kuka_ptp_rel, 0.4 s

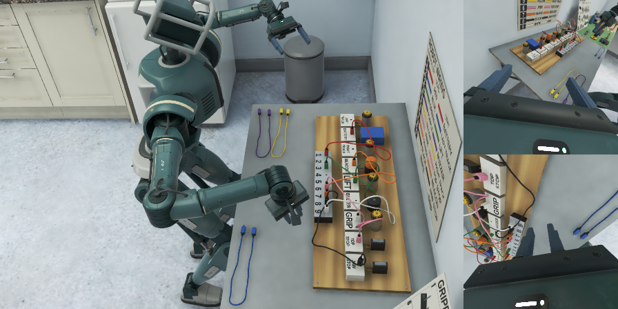R joints 90 87 -86 106 -78 80 -106, 409 -404 145, 15 26 -95, -80 -54 -27, 27. L joints -45 68 55 110 -46 63 -61, 391 377 225, 53 -76 -39, -82 -57 1, 110. Torso joints 310. Base. Camera 474 -1379 1293, -16 72 -67, 99 12 -11

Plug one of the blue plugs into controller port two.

R: PTP_REL {A1 -3.22, A2 10.85, A3 -5.13, A4 0.42, A5 17.16, A6 0.33, A7 2.24}
L: PTP_REL {A1 0.22, A2 0.10, A3 0.32, A4 0.01, A5 -0.05, A6 0.26, A7 0.51}
SET_torso({t1 -3.0})
